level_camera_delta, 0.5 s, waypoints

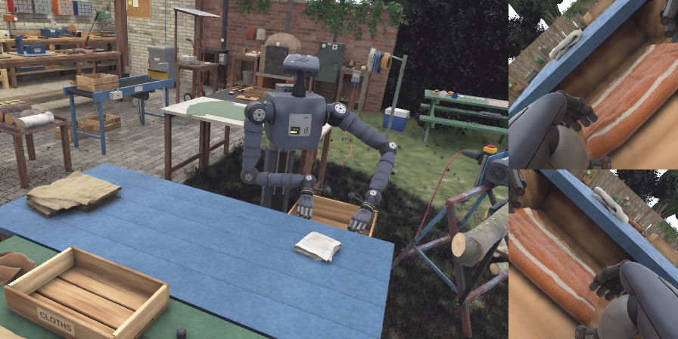R 339 916 1610, -5 94 -33, -15 -33 -93, 52, tips 15 13 124, 21 81 125, 4 80 125, -12 81 122, -27 83 110. L 545 916 1523, -19 94 -28, 57 34 75, 52, tips 15 -13 124, 21 -80 125, 4 -81 125, -12 -81 122, -28 -83 109. Base. Camera 1621, 3 38 93, 100 -9 0

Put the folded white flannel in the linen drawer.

R502422504500500500501t500500500i500500500m500500500r500500500l500500500 L502423504501500500501t500501500i500500500m500500500r500500500 B500500500
